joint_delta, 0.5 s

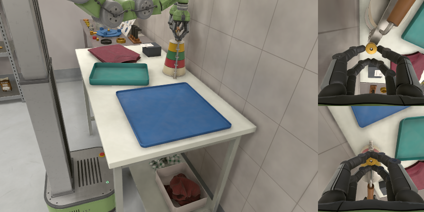R joints -25 52 30 27 124 142 -13, 630 61 255, 0 0 -100, -96 29 0, 0, tips 19 -6 146, 18 4 146, -18 6 147, -18 -4 146. L joints 5 66 -7 56 113 156 115, 688 253 251, 0 0 -100, -99 -12 0, 25, tips 19 20 146, 18 -20 146, -18 -6 147, -18 7 147. Torso joints 792. Base. Camera 73 -1109 602, 31 79 -53, 94 -33 6

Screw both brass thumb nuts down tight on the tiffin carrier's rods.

R500500496501502498502500t500516492i500478488m500476486r500523487 L500501500499499501500479t500467483i500544472m500545464r500455464 B500500500
